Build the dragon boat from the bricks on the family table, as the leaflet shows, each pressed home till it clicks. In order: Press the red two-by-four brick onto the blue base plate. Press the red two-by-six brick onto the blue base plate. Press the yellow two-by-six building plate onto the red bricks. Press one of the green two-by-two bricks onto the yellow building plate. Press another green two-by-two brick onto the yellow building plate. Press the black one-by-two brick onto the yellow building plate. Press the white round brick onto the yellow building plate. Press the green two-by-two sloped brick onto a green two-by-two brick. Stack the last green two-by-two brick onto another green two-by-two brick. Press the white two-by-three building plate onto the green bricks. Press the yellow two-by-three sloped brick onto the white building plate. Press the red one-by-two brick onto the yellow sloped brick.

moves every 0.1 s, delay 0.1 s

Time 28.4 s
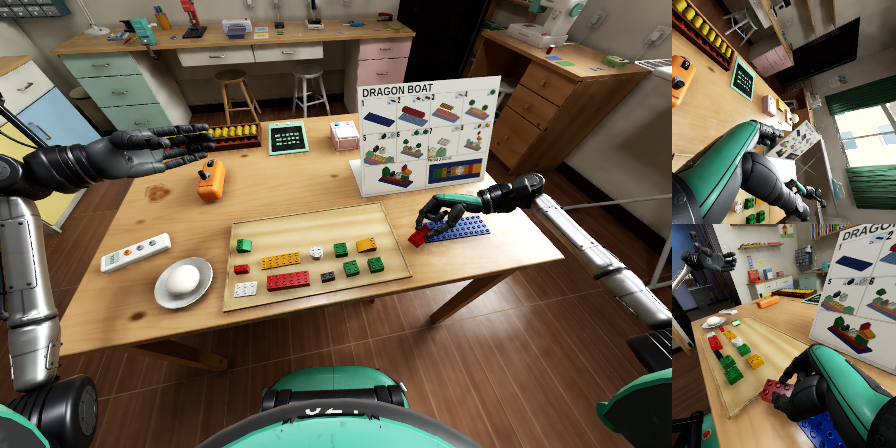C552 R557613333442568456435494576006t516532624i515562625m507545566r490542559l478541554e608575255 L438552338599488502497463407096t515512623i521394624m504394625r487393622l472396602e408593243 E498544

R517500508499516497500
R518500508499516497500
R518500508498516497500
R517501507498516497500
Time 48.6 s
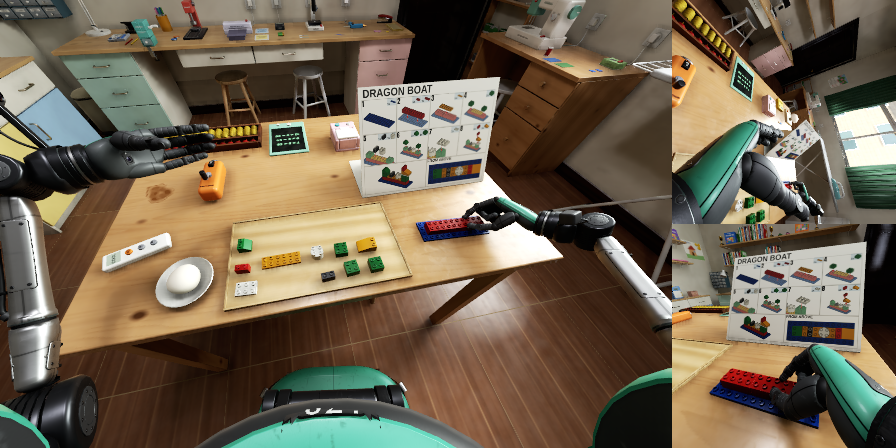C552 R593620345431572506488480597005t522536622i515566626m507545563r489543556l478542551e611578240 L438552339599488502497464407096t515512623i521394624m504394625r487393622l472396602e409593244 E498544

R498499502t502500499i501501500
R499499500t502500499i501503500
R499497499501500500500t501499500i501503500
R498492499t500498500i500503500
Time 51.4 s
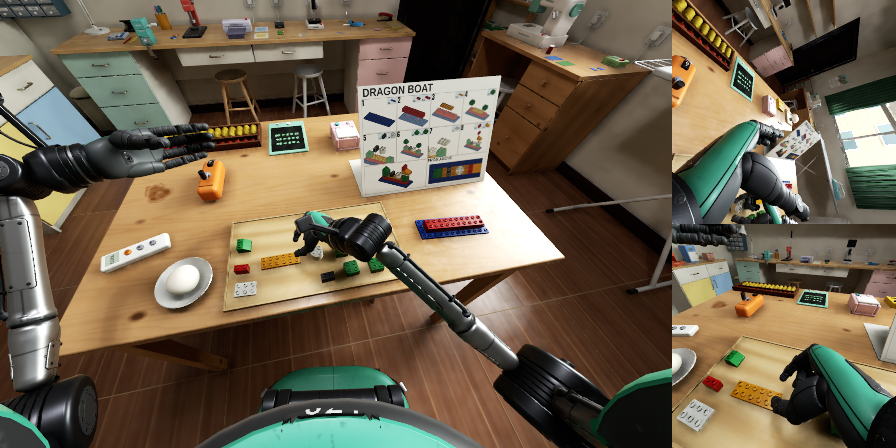C552 R476613321444582489481500598013t515527624i516567626m506543574r491540566l479539559e574599252 L438552338599488502497463407096t515512623i521394624m504394625r487393622l472396602e408593243 E498544

R487506497
R495504498
R499502499
hold
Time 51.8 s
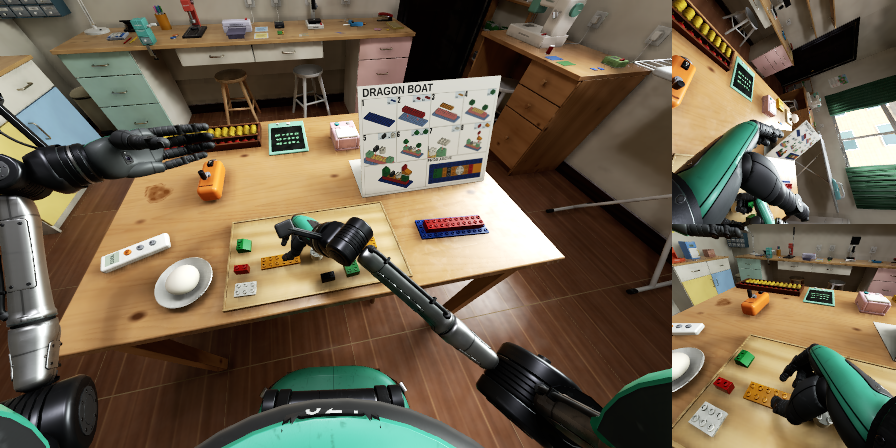C552 R471614320444582488481501598013t515527624i516567626m506543574r491540566l479539559e568600253 L438552338599488502497463407096t515512623i521394624m504394625r487393622l472396602e408593243 E498544

hold
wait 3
R496504498501500498500
R491508496501500496500
R490511495502500495500
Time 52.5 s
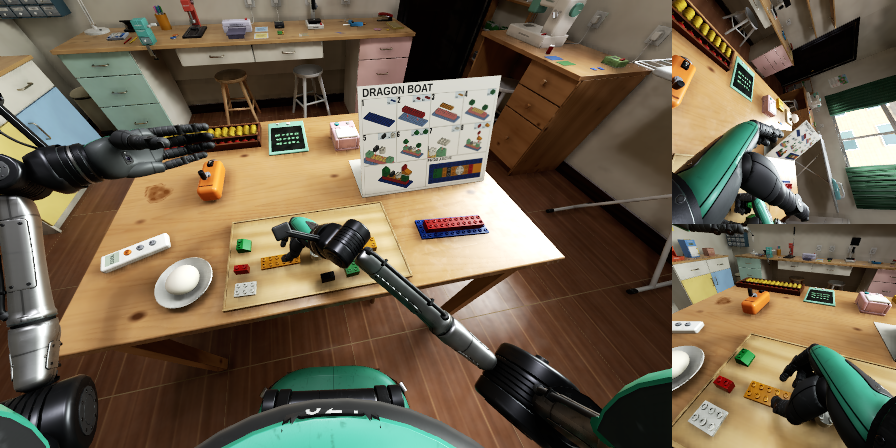C552 R470616320446583489481501598013t515527624i516567626m506543574r491540566l479539559e568600252 L438552338599488502497463407096t515512623i521394624m504394625r487393622l472396602e408593243 E498544

R491512495502499495500
R495512497
R498510498500500499500
R500507499
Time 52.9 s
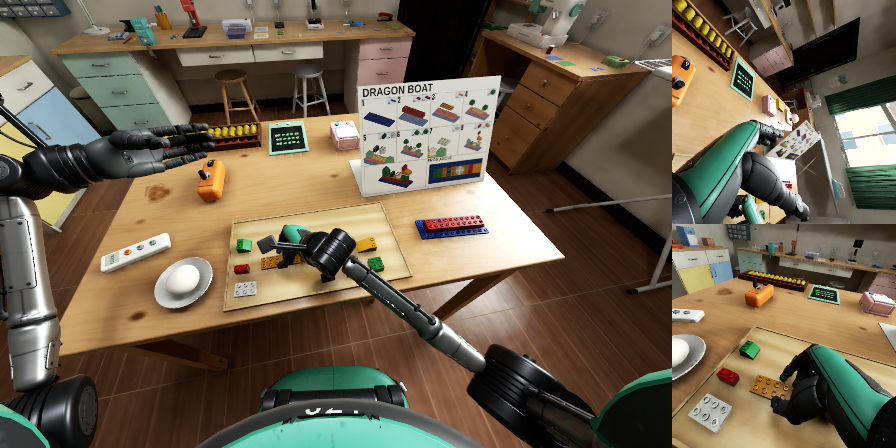C552 R467621318451586490480500598013t515527624i516567626m506543574r491540566l479539559e565600252 L438552338599488502497463407096t515512623i521394624m504394625r487393622l472396602e408593243 E498544

R499503500
R500502500i499499499
hold
Rt500502500
Rt500503499i500496499
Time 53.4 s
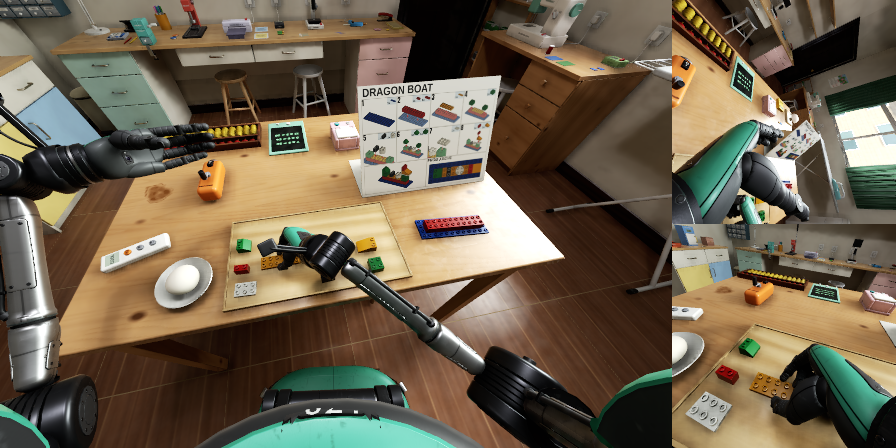C552 R467622318451586490480500598013t515527624i515567625m506543574r491540566l479539559e564601252 L438552338599488502497463407096t515512623i521394624m504394625r487393622l472396602e408593243 E498544

Rt500507499i501493499m500500497r499500498l500501499
Rr500500497l500500498
Ri501493499m500500497l501500497
Rt500506499m500500497r500500497l501500498
Rt500506499i500494499m500500497l500501498
R500502500t500506498i500493498m500500497r500500497l500501498
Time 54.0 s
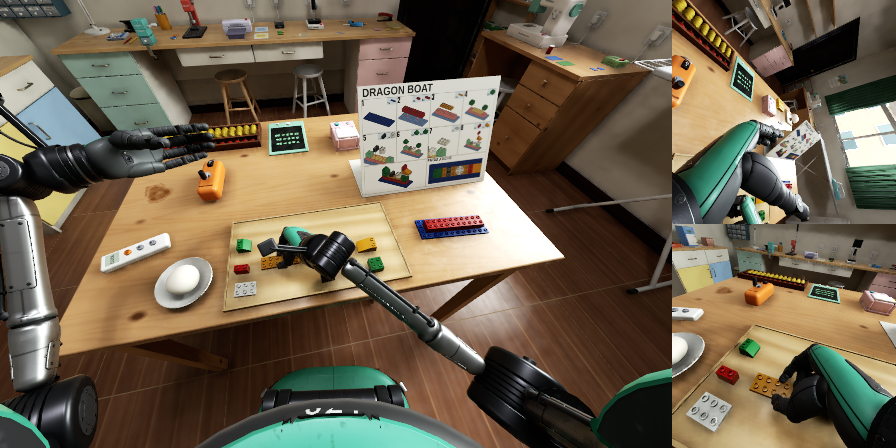C552 R467622318451586490480500598008t516531624i516563625m506543571r490540563l479539556e564601252 L438552338599488502497463407096t515512623i521394624m504394625r487393622l472396602e408593243 E498544

Rt500506498i501492498m500500497l500500498
R500501499t500506498i501492498m500500497r500501497l500501498
R501495499t500507498i501491497m500500497l500501498
R503487500m500500497r500501498l500501498
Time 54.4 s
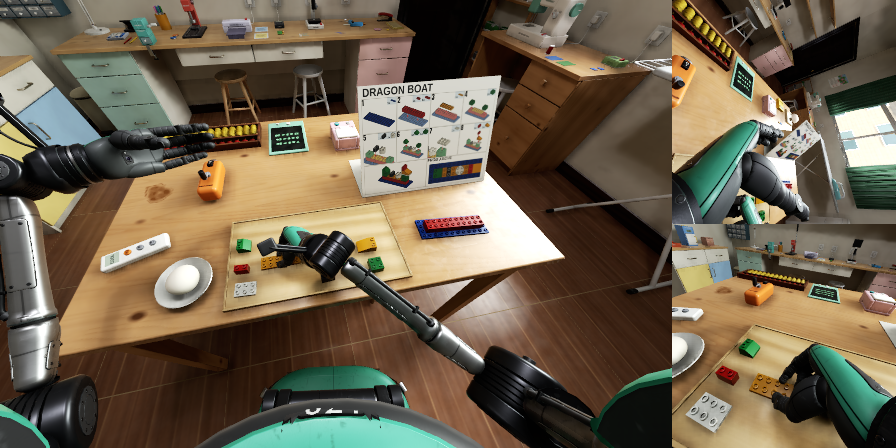C552 R467622318451587490480500598006t516532623i516562625m506543566r490540559l479540554e564601252 L438552338599488502497463407096t515512623i521394624m504394625r487393622l472396602e408593243 E498544

R511479503t500506499i501493498m500501498r500501498l500501498e509495507
R522478505t500503499i501497499
R536483508500501500500t499502500i500499500m500501501r499501500l501500500
R547490511l501499501
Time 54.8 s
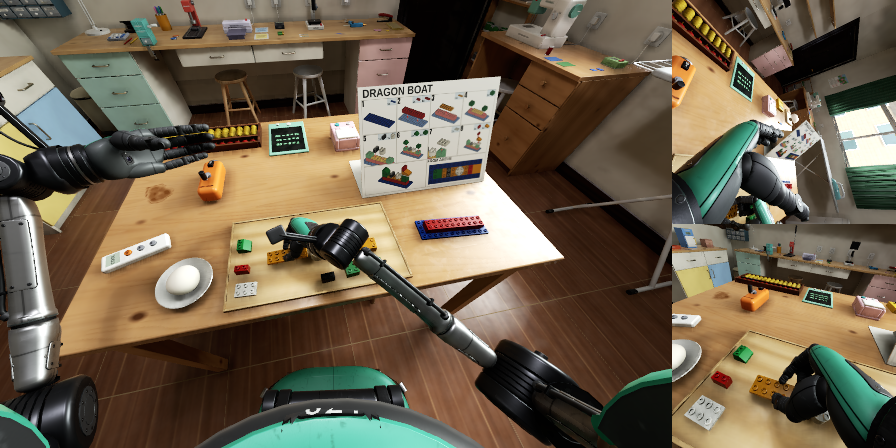C552 R474614320451587490481500598007t516532624i516562625m507544564r490541557l478542552e568599254 L438552338599488502497463407096t515512623i521394624m504394625r487393622l472396602e409593243 E498544

R551495512500501500500t500502499i500498499m500500502r500500501l500499502
R552498513i500498499r500500501
R552499512500501500500
R552499512t500501500m500500501
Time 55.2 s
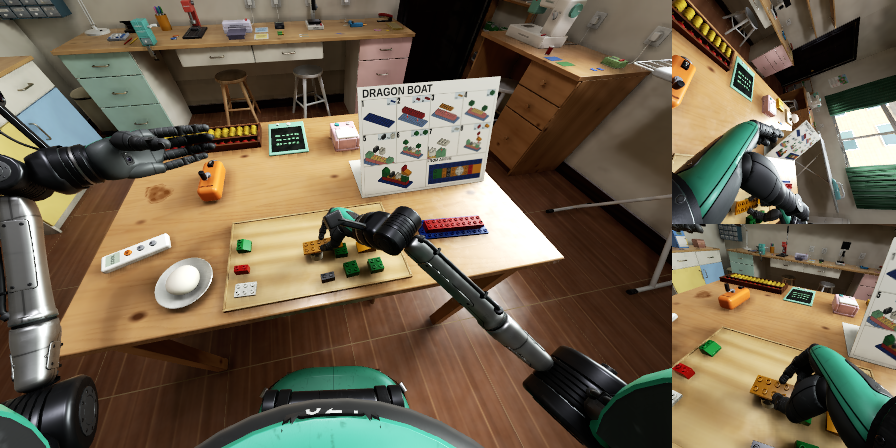C552 R496612325451587492482500598007t515532623i515562624m507544566r490542559l478541553e584595251 L438552338599488502497463407096t515512623i521394624m504394625r487393622l472396602e408593243 E498544

R551499512499502500500
R551499512
R552499513500501500500r500500501
R552499513500501500500
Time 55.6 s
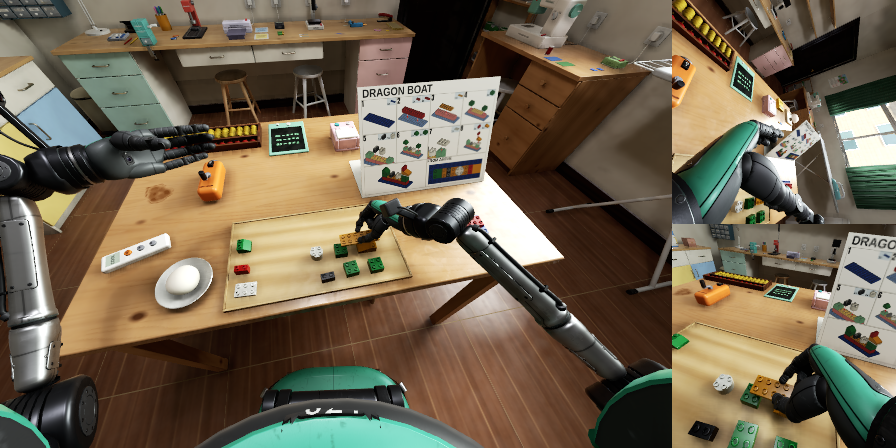C552 R516612329450586492484500599007t515531624i515562624m507544566r490542559l478541553e598588246 L438552338599488502497463407096t515512623i521394624m504394625r487393622l472396602e408593243 E498544

R552498512500502500500
R551499512
R551499512500501500500
R552499513500501500500
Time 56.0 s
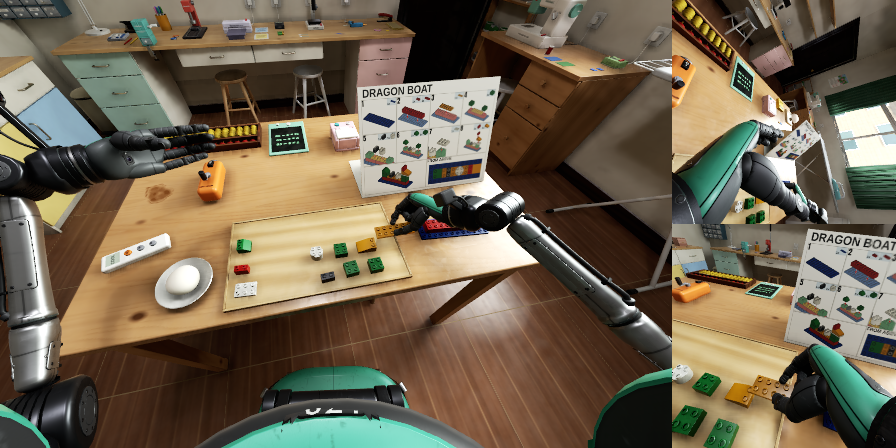C552 R538611335450586493486500599007t515531624i515562624m507544566r490542560l478541554e610578242 L438552338599488502497463407096t515512623i521394624m504394625r487393622l472396602e408593243 E498544

R552499512500502500500
R551499512t500502500
R551499512500501500500r500500499
R550499512t500502499
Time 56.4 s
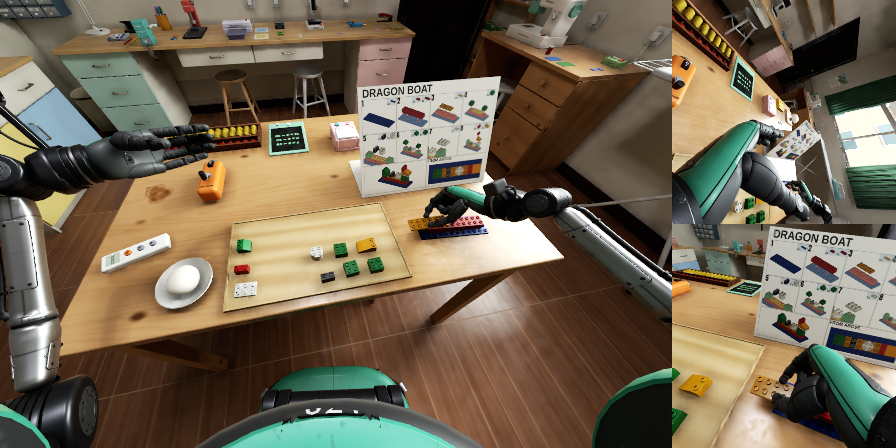C552 R564611341449586494489500599007t515532624i515562624m507544566r490542560l478541554e616571239 L438552338599488502497463407096t515512623i521394624m504394625r487393622l472396602e408593243 E498544

R543502510499501500500
R534504508t500503499i500496499
R522506505500501500500t500504499i501495499m500500499r500501499l501500499
R512507503t500501500i500498500
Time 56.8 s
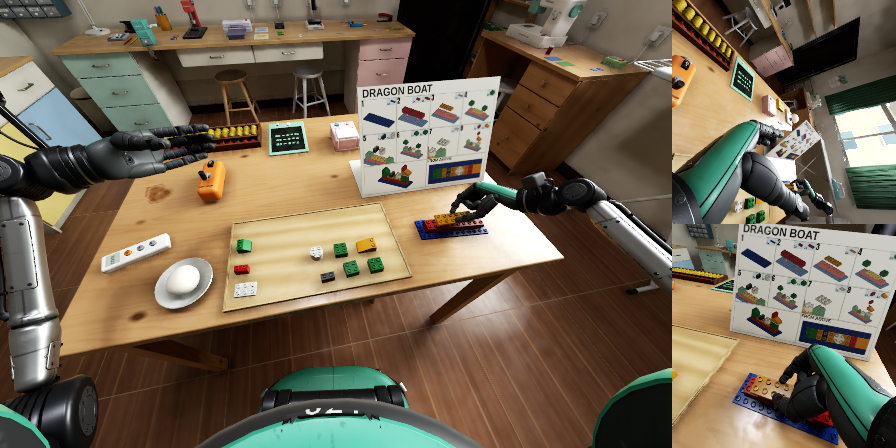C552 R581612345449586494490500599007t515532624i515562624m507544566r490542559l478541554e617569240 L438552338599488502497463407096t515512623i521394624m504394625r487393622l472396602e408593243 E498544

R505506501
R501503500m500500501r500500501l500500501
hold
hold
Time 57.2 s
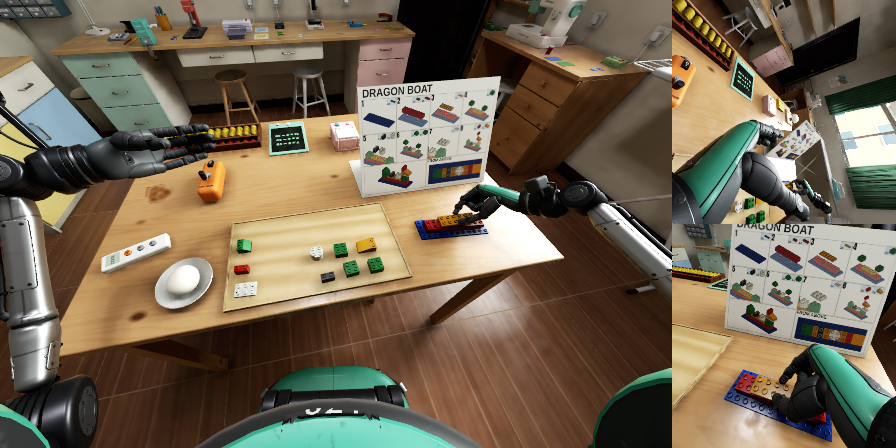C552 R583614345449586495490500600007t515531624i515562625m507544566r490542559l479541553e617570240 L438552338599488502497463407096t515512623i521394624m504394625r487393622l472396602e408593243 E498544

R500500500
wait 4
R500500500499500501500
R500500501498500502500
R501500502496500503500
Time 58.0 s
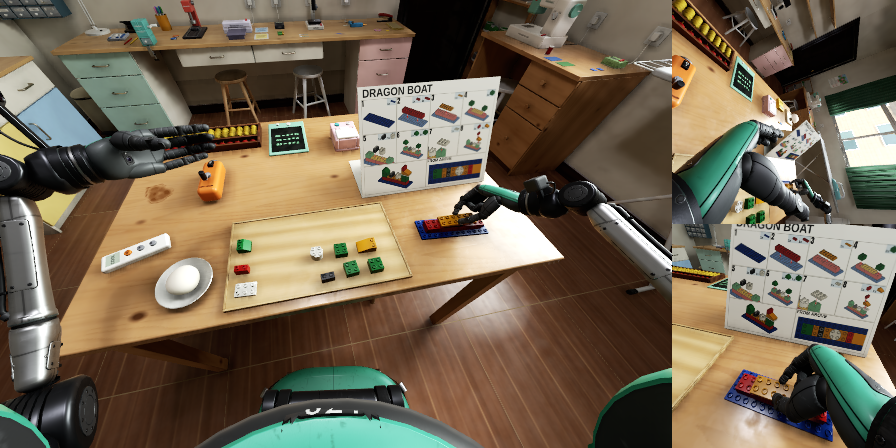C552 R583614345448585494490501600007t515531624i515562625m507544566r490542559l478541554e617570240 L438552338599488502497463407096t515512623i521394624m504394625r487393622l472396602e408593243 E498544

R502501503494499504500
R501501503495500504500
hold
R501500500499500500500
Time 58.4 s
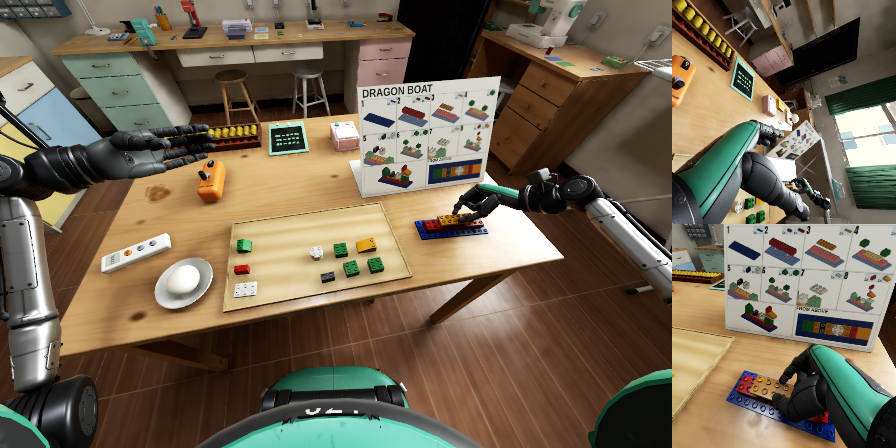C552 R583615346444582488490507599007t515531624i515562625m507544566r490542559l478541554e615571244 L438552338599488502497463407096t515512623i521394624m504394625r487393622l472396602e408593243 E498544

hold
hold
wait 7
R499500499501500501500
hold
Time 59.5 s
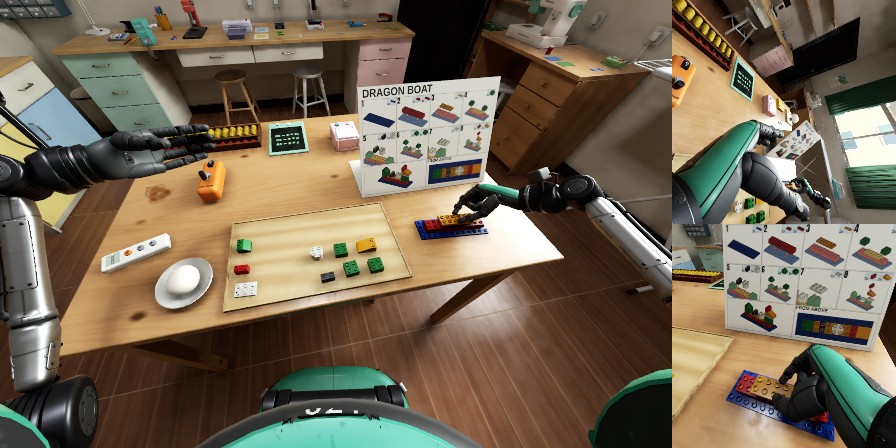C552 R583615346444582488490508599007t515531624i515562625m507544566r490542559l478541554e615571244 L438552338599488502497463407096t515512623i521394624m504394625r487393622l472396602e408593243 E498544

R500501499
R500502499
hold
R500501500
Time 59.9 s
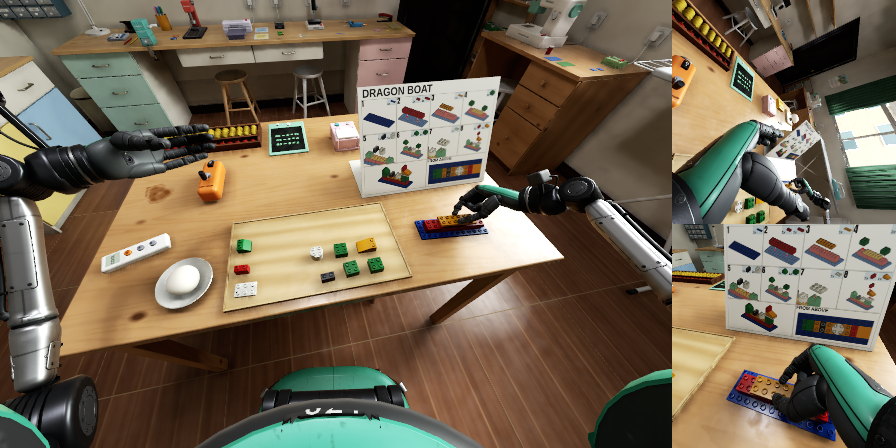C552 R583615346443582488490507599007t515531624i515562625m507544566r490542559l478541554e615571244 L438552338599488502497463407096t515512623i521394624m504394625r487393622l472396602e408593243 E498544

R501501500
R501501501
R500501501
R498500501
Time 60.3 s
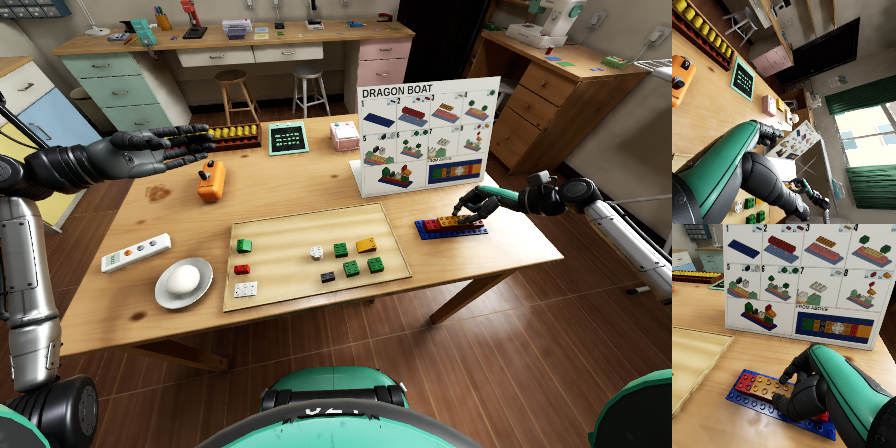C552 R584616346443581488490507599007t515531624i515562625m507544566r490542559l478541554e615571244 L438552338599488502497463407096t515512623i521394624m504394625r487393622l472396602e408593243 E498544

R498500500
R498500499t500503499i500497499
R499500498
R501500498
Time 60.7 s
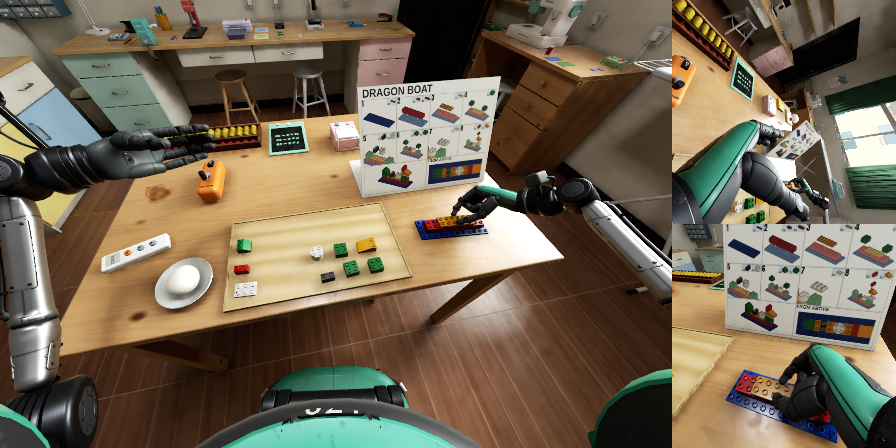C552 R583616346443581488490507599005t515532623i516561625m507544566r490542559l478541554e615572244 L438552338599488502497463407096t515512623i521394624m504394625r487393622l472396602e408593243 E498544

hold
Rt500501500i500498500
R501500500
R500501501
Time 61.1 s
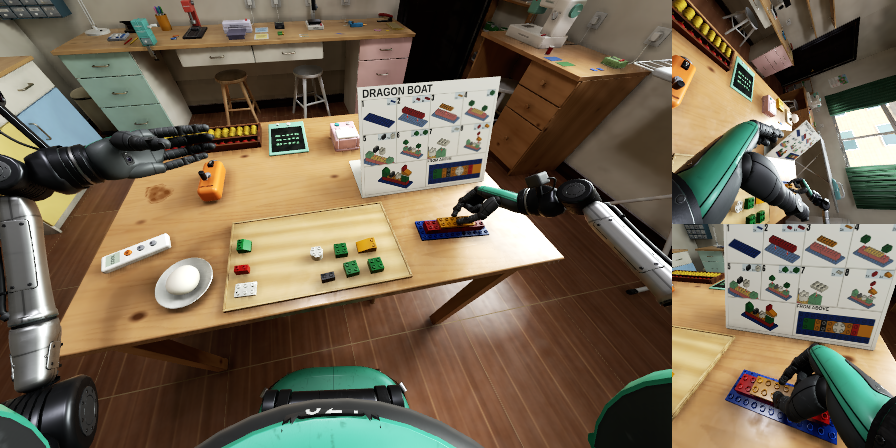C552 R583616346443581488490507599003t516534623i516560624m507544566r490542559l478541554e615572244 L438552338599488502497463407096t515512623i521394624m504394625r487393622l472396602e408593243 E498544

R500504501
R500506500
R500507499t499502499i500498499
R499509498t499503499i501497499r500500499l500500499
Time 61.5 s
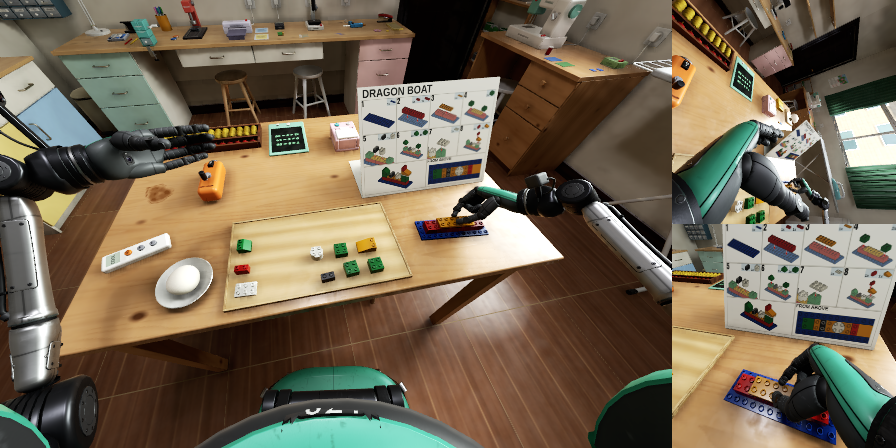C552 R584617346443581489490507599004t517533623i516559625m507544566r490542559l478541554e615572244 L438552339599488502497463407096t515512623i521394624m504394625r487393622l472396602e409593244 E498544

R499511498m500500499
R499513498i500497499
R498515498l501500500
R498517497m500500501r500500501l501500501
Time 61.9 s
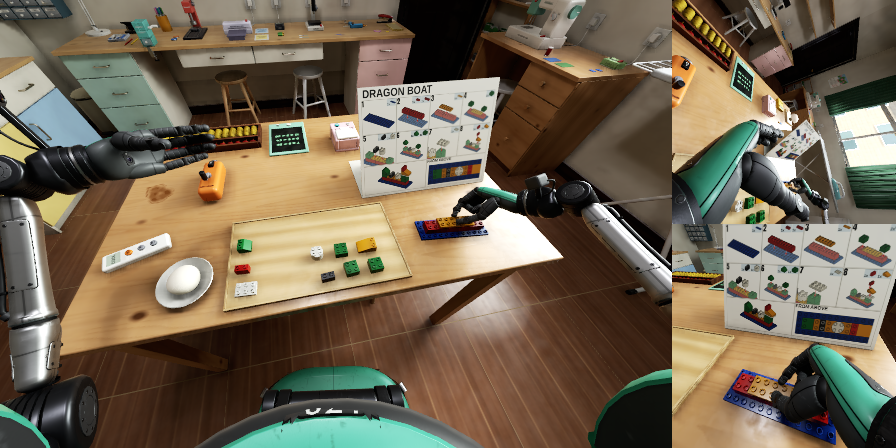C552 R584617347443581489490506599004t518533623i517559624m507544566r490542558l478541553e614572245 L438552339599488502497464407096t515512623i521394624m504394625r487393622l472396602e409593244 E498544

R498519497
R498521496
R498521496
R498521495502500499500
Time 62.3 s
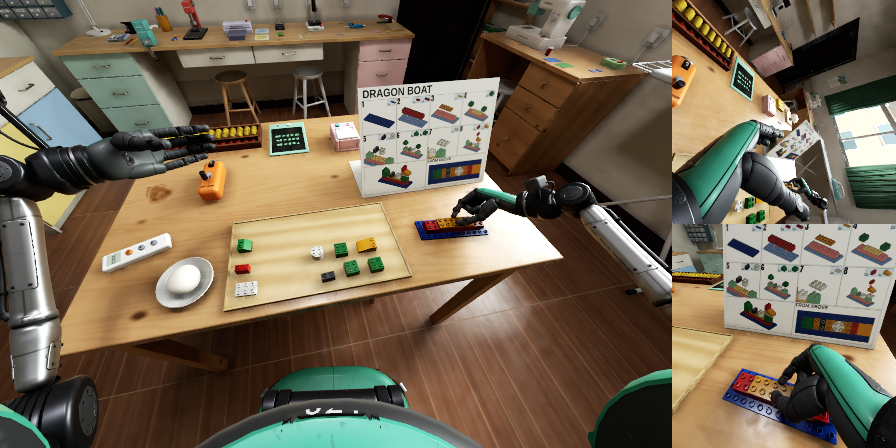C552 R584618347442581490490505599004t519533623i517560624m507544566r490542559l479541554e614573245 L438552339599488502497464407096t515512623i521394624m504394625r487393622l472396602e409593244 E498544

R498521494508500500500
R497521494512500501500
R496521494513500501500
R496521496510500500500
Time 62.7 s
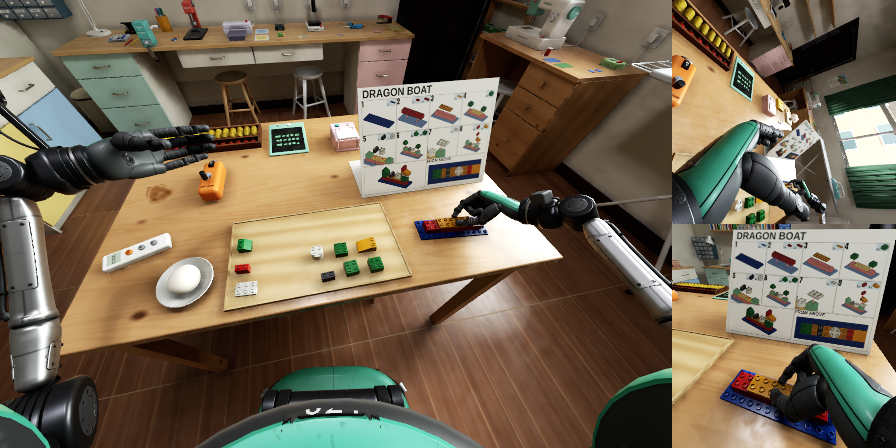C552 R585618346441581502489490599002t522536621i516562625m507544567r490542559l479541554e613575240 L438552339599488502497464407096t515512623i521394624m504394625r487393622l472396602e409593244 E498544

hold
hold
hold
R496520499
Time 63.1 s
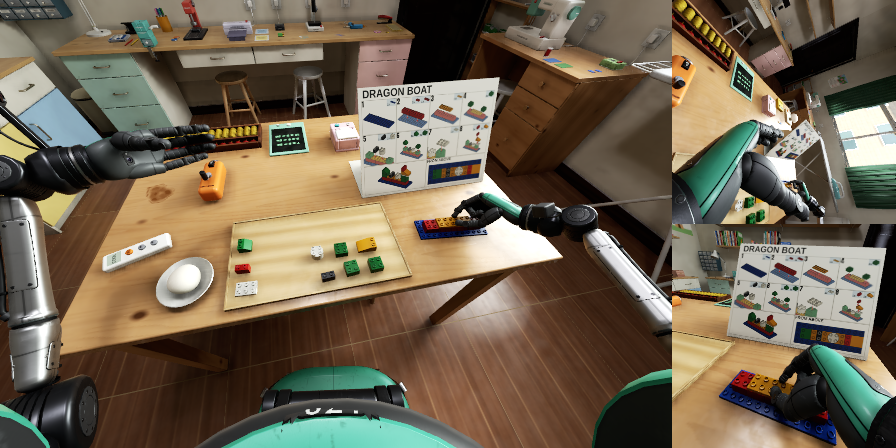C552 R585618346441580507489483598001t523538621i516563625m507544567r490542559l479541554e612578237 L438552339599488502497464407096t515512623i521394624m504394625r487393622l472396602e409593244 E498544

R496516500
R496508501e502498499
R496502503t496499501i500496499
R496500502t501500500i501500500
R497499501i500503500
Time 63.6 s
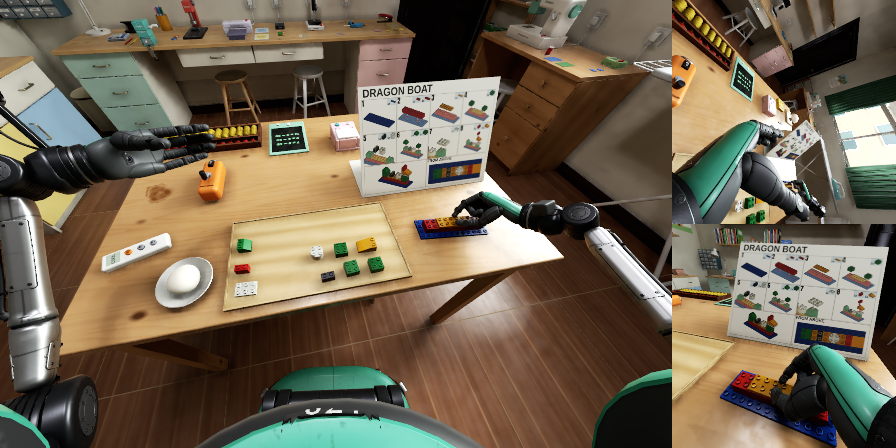C552 R584618345441580507489484598002t522537621i516562625m507544567r490542559l479541554e613576236 L438552338599488502497463407096t515512623i521394624m504394625r487393622l472396602e409593244 E498544

Rt502499499i500504500
R499496499t501501499i499501500
R498491498t499496501i500503501m500500502r500499501l500500501
R494487496t496487503i500508501m500499503r500498503
